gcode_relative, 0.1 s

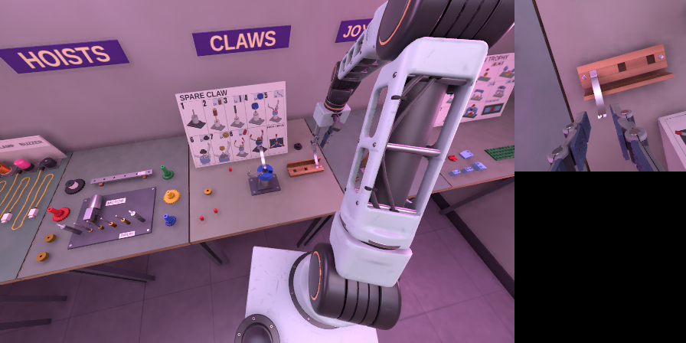R 530 -48 959, 0 0 -100, -31 95 0, 30. Camera -9 143 1519, 56 6 -83, 11 -99 0

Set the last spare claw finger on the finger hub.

G91 G1 X-0.1 Y0.9 Z-5.3
